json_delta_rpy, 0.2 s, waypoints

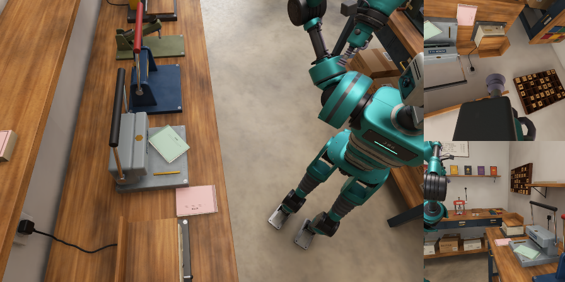R 136 -224 510, 60 -1 -80, 21 97 14, 40. Camera 728 -157 959, -42 -32 -85, -63 78 2

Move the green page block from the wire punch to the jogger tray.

{"arm": {"position": {"x": 2.4, "y": 0.3, "z": -24.0}, "rotation": {"roll": -0.2, "pitch": 0.5, "yaw": 0.0}}}
